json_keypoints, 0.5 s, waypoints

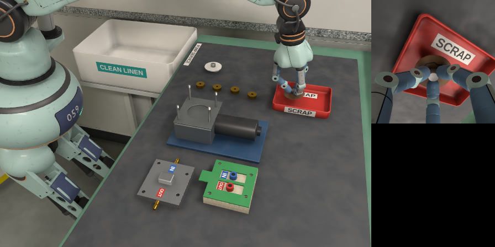R 685 123 58, 17 3 -98, 98 -11 17, 11, tips 0 -13 146, 12 7 146, -11 6 146. Base. Camera 595 -674 603, -21 73 -66, 97 23 -6
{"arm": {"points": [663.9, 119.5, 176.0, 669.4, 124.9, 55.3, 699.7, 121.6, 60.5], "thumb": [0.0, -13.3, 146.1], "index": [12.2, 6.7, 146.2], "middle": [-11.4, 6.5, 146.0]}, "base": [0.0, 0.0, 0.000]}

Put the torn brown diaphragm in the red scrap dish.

{"arm": {"points": [663.5, 119.7, 157.0, 674.7, 124.5, 37.2, 694.3, 122.4, 40.6], "thumb": [0.0, -5.3, 142.4], "index": [1.4, 0.5, 140.4], "middle": [-1.6, 0.7, 140.2]}, "base": [-0.1, 0.0, 0.000]}
